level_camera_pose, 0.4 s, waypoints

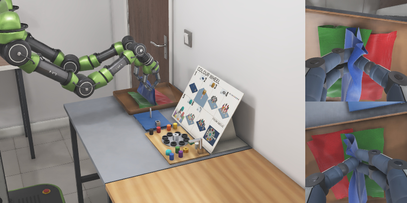R -26 856 2132, 0 100 1, -95 1 -32, 0, tips 0 -5 142, 12 7 144, -12 7 144. L -78 874 2311, 1 100 0, 92 -1 40, 0, tips 0 5 142, 12 -7 145, -12 -6 144. Base. Camera 972, -1 40 92, 100 2 0
R494714783500600501405501468000t500500500i500500500m500500500 L480718828501600500592499540000t500500500i500500500m500500500 B500500500

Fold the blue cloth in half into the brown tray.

R491718782507600503405508468000t500511494i500491496m500491496 L478721827509600503591491540001t500484491i500514494m500514493
